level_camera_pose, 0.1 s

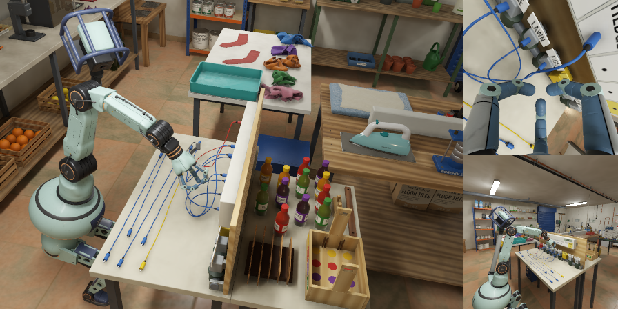R -44 983 1106, 60 79 -15, 18 -31 -93, 20, tips 0 -18 133, 16 9 133, -15 9 132. Base. Camera 1165, 5 60 80, 100 -8 0
R489746527560579485518469407020t500500500i500500500m500500500 B500500500

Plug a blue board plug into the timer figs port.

R481740536560579489524468408020t500499500
